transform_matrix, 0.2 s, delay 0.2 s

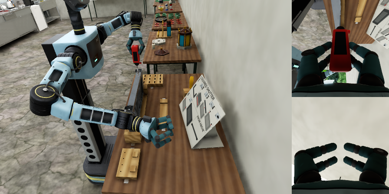R 572 -537 389, 94 -34 0, 34 94 0, 13, tips 19 -15 109, 19 15 109, -19 15 109, -19 -15 109. L 344 82 463, -2 -52 -85, 100 -3 0, 35, tips 18 26 131, 19 -26 130, -19 -26 130, -19 26 130. Base. Camera 548 -986 892, -12 80 -59, 99 10 -8
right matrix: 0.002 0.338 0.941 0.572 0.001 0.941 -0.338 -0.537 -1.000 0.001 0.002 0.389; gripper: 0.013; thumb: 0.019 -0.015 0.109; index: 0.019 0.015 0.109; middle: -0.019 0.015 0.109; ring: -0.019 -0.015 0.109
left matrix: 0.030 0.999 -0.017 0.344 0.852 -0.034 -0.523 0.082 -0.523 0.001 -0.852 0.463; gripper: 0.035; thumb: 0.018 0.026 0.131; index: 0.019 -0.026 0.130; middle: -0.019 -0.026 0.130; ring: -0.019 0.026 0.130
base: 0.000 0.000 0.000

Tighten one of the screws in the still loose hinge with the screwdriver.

right matrix: 0.003 0.337 0.942 0.571 0.000 0.942 -0.337 -0.538 -1.000 0.001 0.003 0.389; ring: -0.019 -0.015 0.108
left matrix: 0.032 0.999 -0.012 0.337 0.848 -0.033 -0.529 -0.038 -0.530 0.006 -0.848 0.464; gripper: 0.021; thumb: 0.019 0.005 0.124; index: 0.020 0.008 0.115; middle: -0.018 0.007 0.116; ring: -0.018 -0.007 0.116
